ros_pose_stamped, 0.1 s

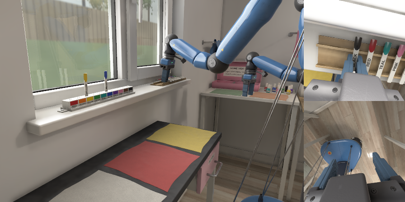R 332 -248 905, 1 5 -100, 6 -100 -5, 87. L 632 200 1002, 17 5 -98, 29 -96 0, 11. Base. Camera -218 1093 1163, 71 -66 -23, -68 -73 0
right_pose: {position: {x: 0.3325, y: -0.2478, z: 0.9055}, orientation: {x: -0.999, y: -0.030, z: -0.005, w: 0.025}}
right_gripper: {position: 0.0870}
left_pose: {position: {x: 0.6317, y: 0.2001, z: 1.0023}, orientation: {x: -0.985, y: -0.147, z: -0.086, w: 0.012}}
left_gripper: {position: 0.0112}
base: {forward: 0.0000, left: 0.0000, turn_left: 0.000}

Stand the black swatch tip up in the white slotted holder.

right_pose: {position: {x: 0.3326, y: -0.2478, z: 0.9055}, orientation: {x: -0.999, y: -0.030, z: -0.004, w: 0.025}}
left_pose: {position: {x: 0.6310, y: 0.2001, z: 1.0060}, orientation: {x: -0.985, y: -0.147, z: -0.089, w: 0.012}}
left_gripper: {position: 0.0088}
base: {forward: 0.0000, left: -0.0001, turn_left: 0.000}
